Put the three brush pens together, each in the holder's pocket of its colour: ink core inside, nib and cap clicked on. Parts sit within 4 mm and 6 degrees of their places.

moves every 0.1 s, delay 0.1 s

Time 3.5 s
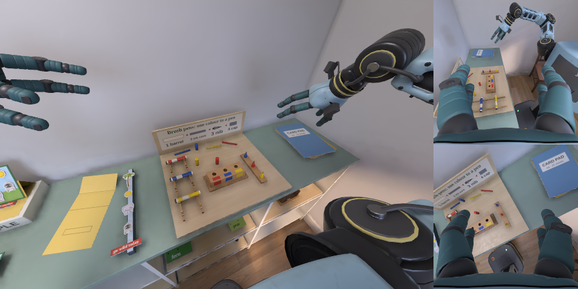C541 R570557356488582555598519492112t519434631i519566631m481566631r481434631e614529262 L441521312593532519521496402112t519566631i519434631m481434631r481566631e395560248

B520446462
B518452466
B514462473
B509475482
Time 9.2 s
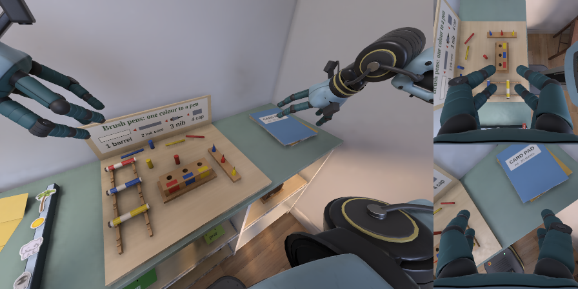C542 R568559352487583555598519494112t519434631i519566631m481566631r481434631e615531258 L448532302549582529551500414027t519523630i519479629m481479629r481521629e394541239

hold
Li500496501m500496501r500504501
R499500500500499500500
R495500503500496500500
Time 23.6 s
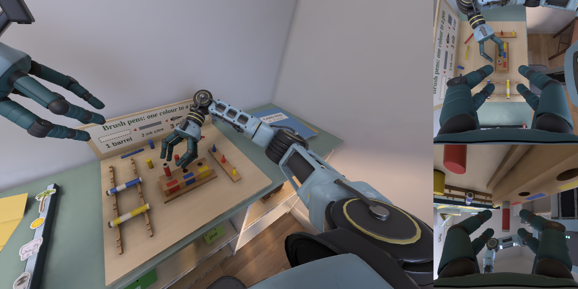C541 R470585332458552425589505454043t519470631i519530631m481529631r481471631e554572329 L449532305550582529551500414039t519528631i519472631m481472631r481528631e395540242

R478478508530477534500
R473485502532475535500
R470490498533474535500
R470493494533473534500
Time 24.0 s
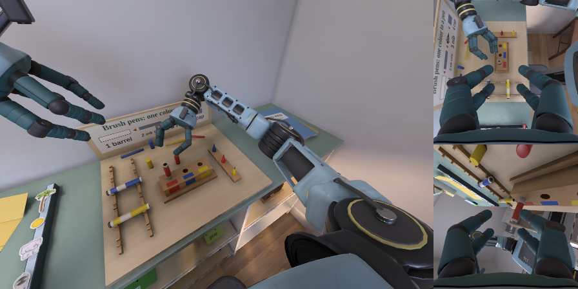C541 R465578337456558431588544481043t519470631i519530631m481529631r481471631e548568330 L449532305549582529551500414039t519528631i519472631m481472631r481528631e395540242

R469495492533473533500
R469496489534472532500
R469498488534471531500
R470500486535470529500
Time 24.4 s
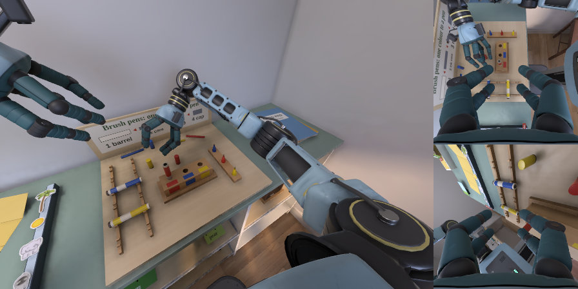C541 R455576335453565440565571526043t519470631i519530631m481529631r481471631e542567330 L449532305549582529551500414039t519528631i519472631m481472631r481528631e395540242

R470502485535469528500
R471504483535468526500
R471506482535467525500
R472509481535467524500
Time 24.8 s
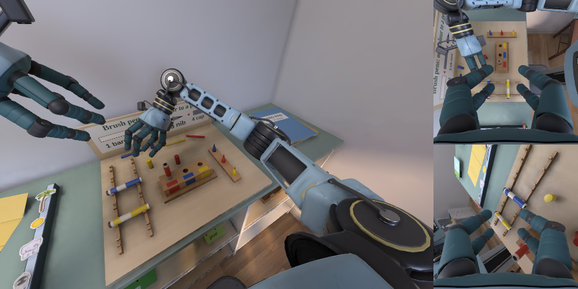C541 R445577331451571449527568569043t519470631i519530631m481529631r481471631e537567329 L449532305549582529551500414039t519528631i519472631m481472631r481528631e395540242

R472513480535466523500
R473518480535467521500
R475523480534467519500
R478528481530471516500
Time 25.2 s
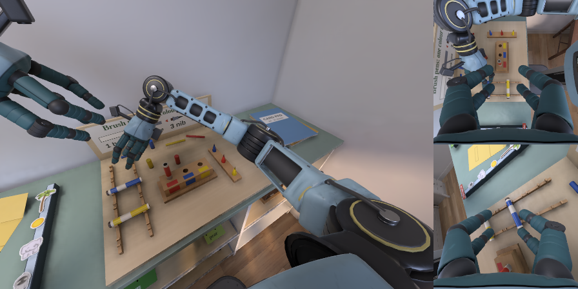C541 R437580327449575458488542590043t519470631i519530631m481529631r481471631e532568327 L449532305550582529551500414039t519528631i519472631m481472631r481528631e395540242

R482531484525475513500
R487529488518482509500
R491525491511489506500
R495518494
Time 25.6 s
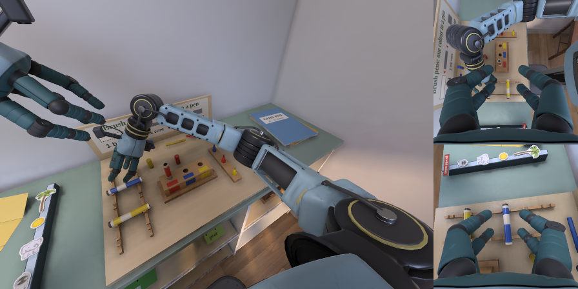C541 R430590321448579467453506588043t519470631i519530631m481529631r481471631e530571326 L449532305550582529551500414039t519528631i519472631m481472631r481528631e395540242

R498511497
R500505499501499501500
hold
hold
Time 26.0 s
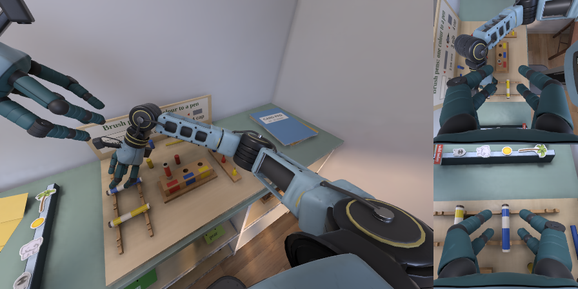C541 R428595320447579468449501586043t519470631i519530631m481529631r481471631e530573325 L449532305550582529551500414039t519528631i519472631m481472631r481528631e395540242

hold
R500506499t500505500i500494500m500495500r500505500
R500512499
R500518498500499500500t500505500m500495500
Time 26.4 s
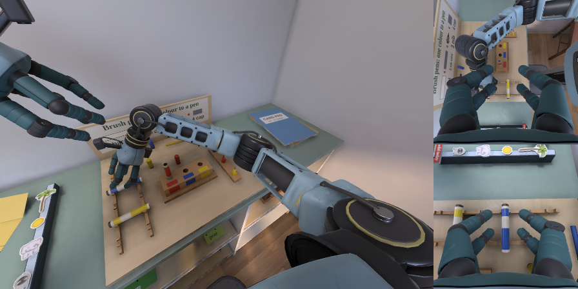C541 R428596320447579468449500586039t519473631i519528631m481527631r481472631e530573325 L449532305550582529551500414039t519528631i519472631m481472631r481528631e395540242

R500518499t500505500i500494500m500495500r500505500
R501515499t500505500i500494500m500495500r500505500
R501511499t500505500i500494500m500495500
Rt500505500i500494500m500495500r500505500
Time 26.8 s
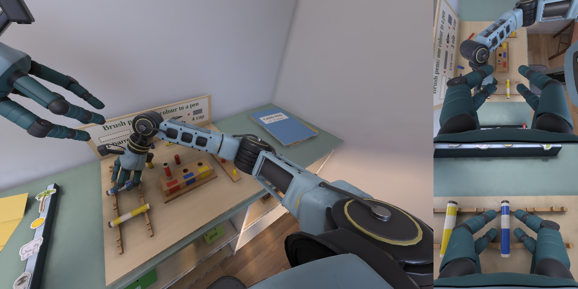C541 R428601320448579468448500585026t519479631i519521631m481522631r481478631e530575324 L449532305550582529551500414039t519528631i519472631m481472631r481528631e395540242

R501503499t500505500i500494500m500495500r500504500
Rt500505500i500494500m500495500r500504500
Rt500505500i500494500m500495500r500504500
Rt500505500i500494500m500495500r500504500
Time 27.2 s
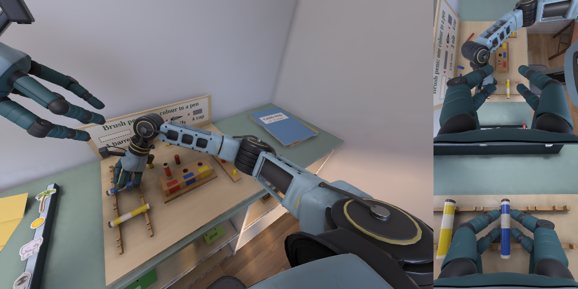C541 R428602320448579468448500585015t519484631i519515631m481517631r481482631e530576324 L449532305550582529551500414039t519528631i519472631m481472631r481528631e395540242

Rt500505500i500494499m500495500r500504500
Rt500505500i500494500m500500499r500499500
Rt500505500i500494500m500501500r500499500
Rt500505500
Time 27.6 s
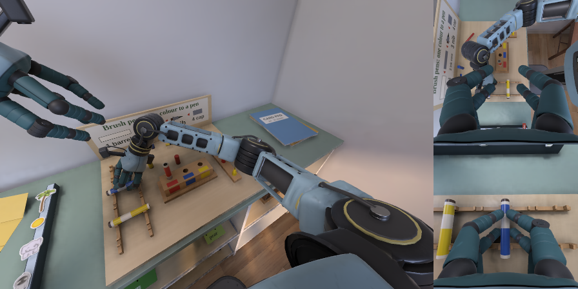C541 R428602320448579468448500585000t519491631i519507631m481514631r481483631e530576324 L449532305550582529551500414039t519528631i519472631m481472631r481528631e395540242

Rt500501500i500499500m500499500r500502500
Rt500504498i500493497m500492498r500509498
Ri500493497r500508498
Rm500493498
Rt500503499m500494498r500506498
hold
R501497499
R501494499
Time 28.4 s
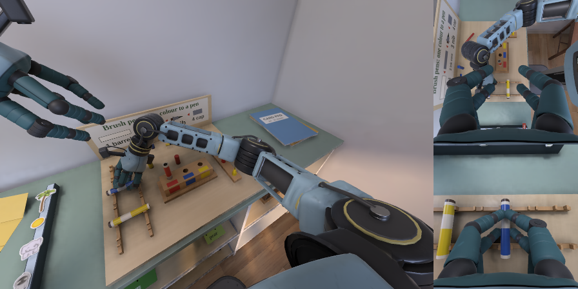C541 R428602320448579468448500585000t519493631i519505631m481514631r481485631e530576324 L449532305550582529551500414039t519528631i519472631m481472631r481528631e395540242

R501487499
R502479500499502499500t500503499i500495498
R506470503492510496500
R511464506484520492500t500502499
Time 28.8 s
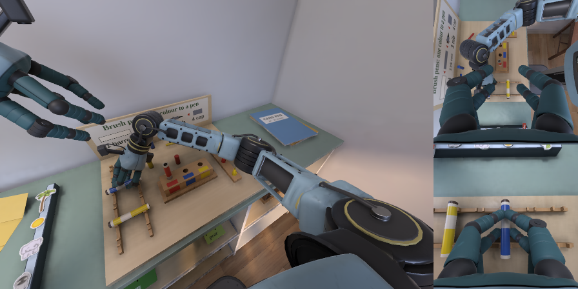C541 R428599320448579468448500586000t519493631i519505631m481514631r481485631e530575325 L449532305550582529551500414039t519528631i519472631m481472631r481528631e395540242

R518462510475530488500e507491505
R525463512470536485500
R530467514467539482500
R533471514465540481500
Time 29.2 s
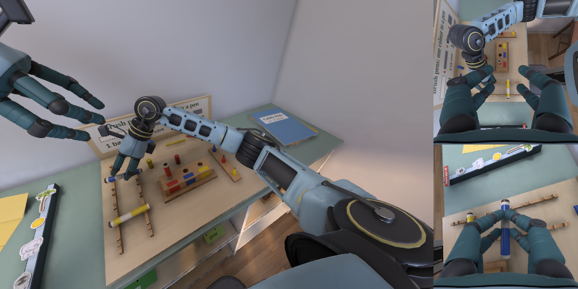C541 R432588322447577465473524593000t519492631i519505631m481514631r481485631e532572326 L449532305550582529551500414039t519528631i519472631m481472631r481528631e395540242

R534476514464541480500i500496498
R536480514464541479500
R537484513464540478500
R538486512463540477500
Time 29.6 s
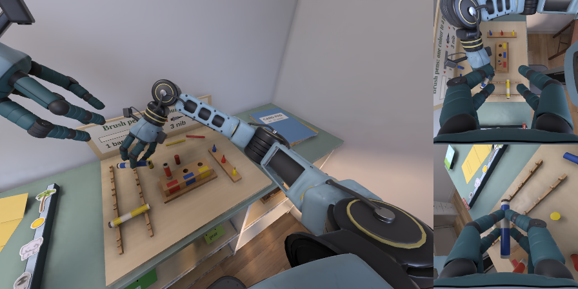C541 R443580327446574460521558578000t519492631i519505631m481514631r481485631e540570328 L449532305550582529551500414039t519528631i519472631m481472631r481528631e395540242

R539490510463539476500
R540492509463539475500
R541496508463538474500
R541498507463537474500
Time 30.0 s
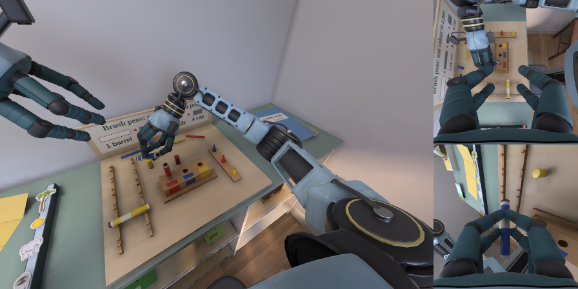C541 R454576330445570454563570533000t519492631i519505631m481514631r481485631e549570330 L449532305550582529551500414039t519528631i519472631m481472631r481528631e395540242

R541501505463537473500
R541504504463536473500t500502499
R540507502464534472500
R537510501466532473500
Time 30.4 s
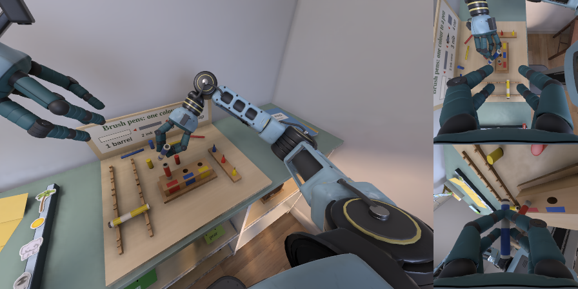C541 R467576332445566449583551477000t519492631i519505631m481514631r481485631e560571329 L449532305550582529551500414039t519528631i519472631m481472631r481528631e395540242

R532512500470528476500
R525514499475523479500
R518514499481517485500i500497498
R511512498487511489500
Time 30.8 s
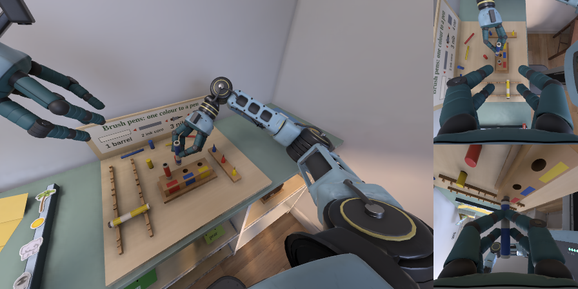C541 R478580333445563445578515439000t519492631i519505631m481514631r481485631e571571327 L449532305550582529551500414039t519528631i519472631m481472631r481528631e395540242

R506509498493506494500
hold
R501503499
hold
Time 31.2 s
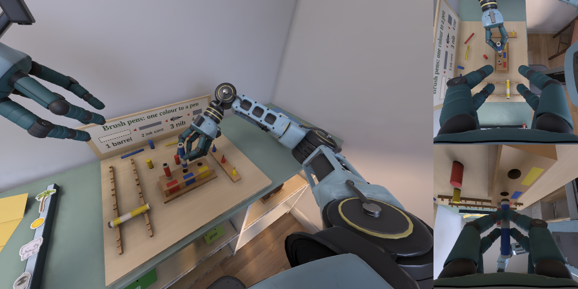C541 R481583333445561443572500430000t519492631i519506631m481514631r481485631e574572326 L449532305550582529551500414039t519528631i519472631m481472631r481528631e395540242

R500500499
R500499499500500500500
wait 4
R499499498
hold
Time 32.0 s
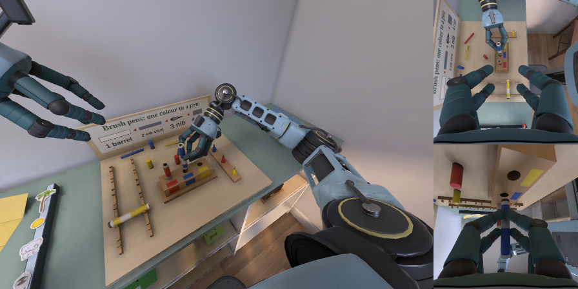C541 R481583333445561443572500430000t519492631i519506631m481514631r481485631e574572326 L449532305549582529551500414039t519528631i519472631m481472631r481528631e395540242

hold
hold
hold
R499503498501500500500i500496498
R497506498501500499500
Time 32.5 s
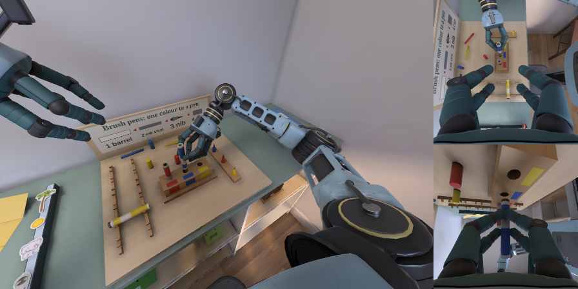C541 R480583332445561443572500430000t519492631i519506631m481514631r481485631e574572326 L449532305549582529551500414039t519528631i519472631m481472631r481528631e395540242

R497508498
R498506498
R499506499
R500507499
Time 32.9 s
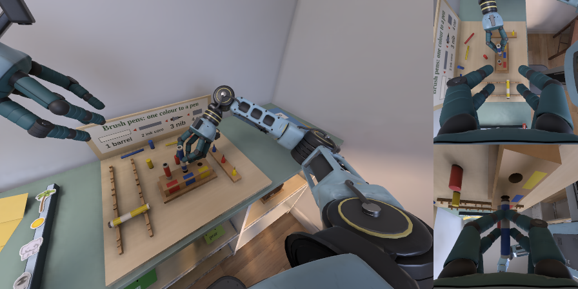C541 R480585332445562444572500430000t519492631i519505631m481514631r481485631e573572326 L449532305549582529551500414039t519528631i519472631m481472631r481528631e395540242

R500509499
R500510499t500501499
R500510499
R501510499
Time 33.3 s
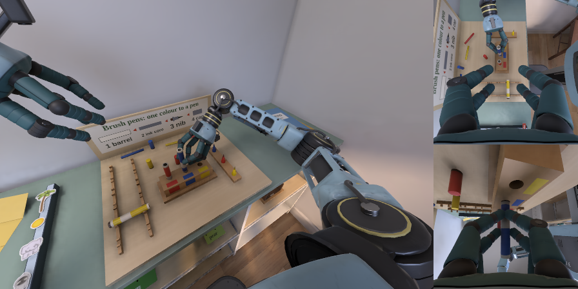C541 R479588332445562444572500430000t519492631i519505631m481514631r481485631e573573325 L449532305549582529551500414039t519528631i519472631m481472631r481528631e395540242

Rt500502499
R500505499
hold
R500500498
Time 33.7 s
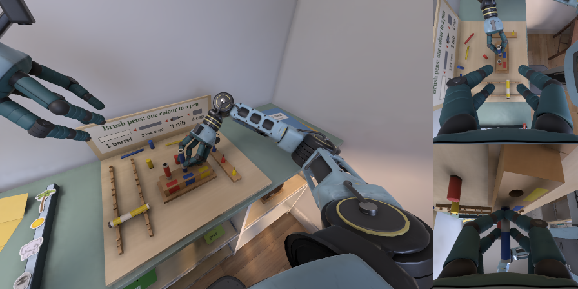C541 R480590332445562444572500430000t519492630i519505630m481514631r481485631e574574325 L449532305549582529551500414039t519528631i519472631m481472631r481528631e395540242

hold
hold
hold
R500489499
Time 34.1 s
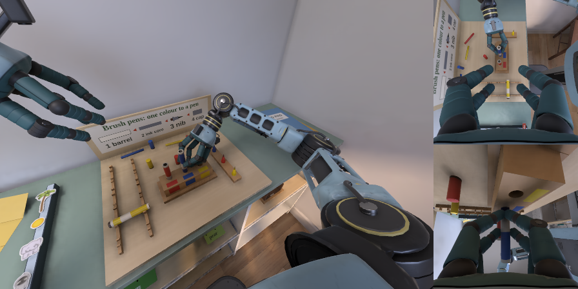C541 R480591332445562444572500430000t519492630i519505630m481514631r481485631e574574325 L449532305549582529551500414039t519528631i519472631m481472631r481528631e395540242

R500480499
R500477499
R500483499
hold
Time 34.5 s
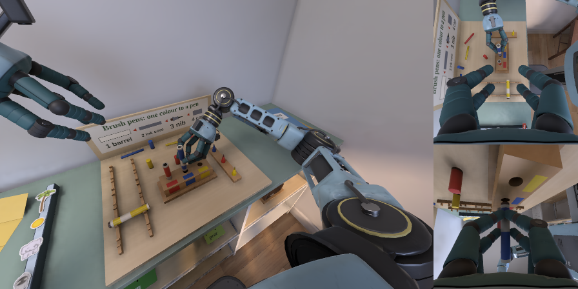C541 R480586332445562444572500430000t519492630i519505630m481514631r481485631e573573325 L449532305549582529551500414039t519528631i519472631m481472631r481528631e395540242

R500497499
hold
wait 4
R500505499
R500509499
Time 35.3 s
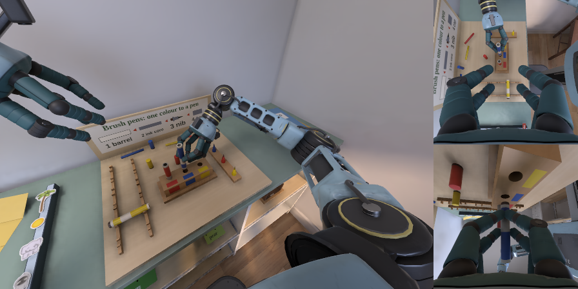C541 R480585332446562444572500430000t519492630i519505630m481514631r481485631e573572326 L449532305549582529551500414039t519528631i519472631m481472631r481528631e395540242

R501512498
R501512498
R501512498501500499500
R500512499
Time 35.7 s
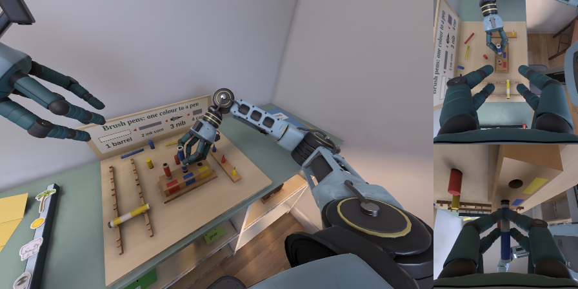C541 R480588332445562444572500430000t519492630i519505630m481514631r481485631e574573325 L449532305550582529551500414039t519528631i519472631m481472631r481528631e395540242

R500511499
R500510499
R500507499
hold
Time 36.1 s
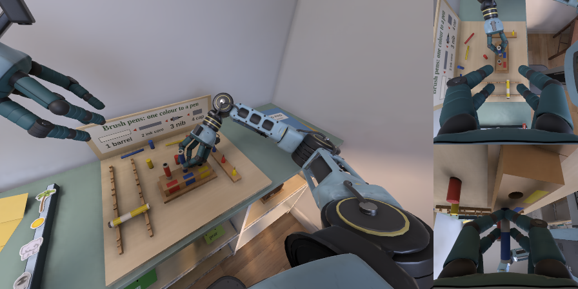C541 R480592332446563444572500430000t519492630i519505630m481514631r481485631e574574325 L449532305549582529551500414039t519528631i519472631m481472631r481528631e395540242

hold
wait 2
Rt500499500i500500499m500496498r500504498
Rt500490501i500510501m500504500r500497500
Rt500480501i500522501m500513500r500489500
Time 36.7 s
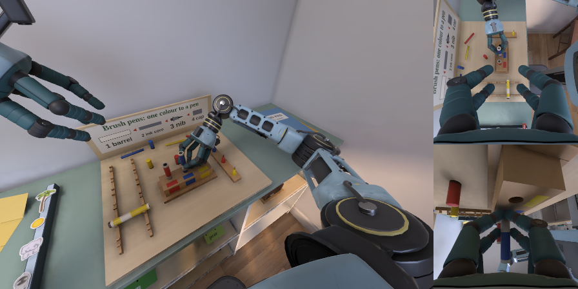C541 R480593332446563444572500430000t519492630i519505630m481514631r481485631e574574325 L449532305549582529551500414039t519528631i519472631m481472631r481528631e395540242

Rt500479501i500524501m500515500r500486500
Rt500483500i500520500
Rt500493500i500514499
Rt500499500i500509499
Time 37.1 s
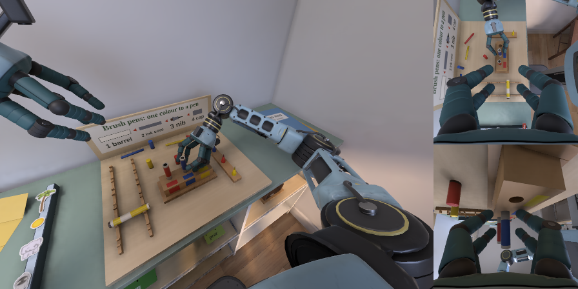C541 R480592332446563444572500430040t519470631i519527631m481527631r481473631e574574325 L449532305549582529551500414039t519528631i519472631m481472631r481528631e395540242

Ri500503500
Ri500498500
R500500499t500501500i500496500
R502497501i500496500
